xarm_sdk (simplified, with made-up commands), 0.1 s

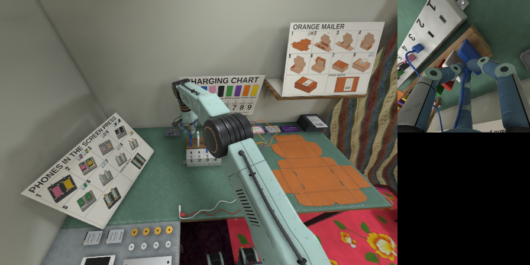R 600 176 147, -12 -12 -99, 96 24 -15, 1, tips 0 -5 146, 14 6 143, -3 5 146. Base. Camera 54 200 695, 70 -8 -71, -12 -99 0
arm.set_servo_cartesian([599.6, 175.6, 146.5, -171.5, 5.0, 104.8])
arm.set_gripper_position(9)
arm.move_thumb(0.0, -4.6, 145.6)
arm.move_index(14.5, 6.2, 142.7)
arm.move_middle(-2.9, 5.1, 146.0)
base.move(0.0, 0.0, 0.0)

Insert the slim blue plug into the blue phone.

arm.set_servo_cartesian([599.6, 175.6, 145.5, -171.3, 5.2, 104.9])
arm.set_gripper_position(148)
arm.move_thumb(0.0, -22.6, 146.6)
arm.move_index(21.5, 12.2, 146.7)
arm.move_middle(-20.9, 12.1, 147.0)
base.move(0.0, -0.2, 0.0)
